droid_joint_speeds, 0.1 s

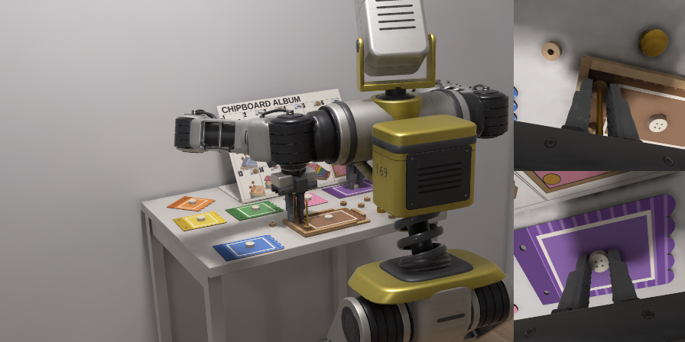R joints 87 16 -110 46 -77 73 -160, 594 -173 16, 0 0 -100, 13 -99 0, 20. L joints 85 32 -102 107 -98 77 -96, 398 92 25, 0 -1 -100, 13 -99 1, 17. Torso joints 330. Base. Camera -1177 674 653, 92 -28 -29, -31 -95 -5

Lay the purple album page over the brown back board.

[0.00, 0.00, 0.00, 0.00, 0.00, 0.00, 0.00, 1.00, 0.00, 0.00, 0.00, 0.00, 0.00, 0.00, 0.00, 0.71, 0.000, 0.000, 0.000, 0.00]
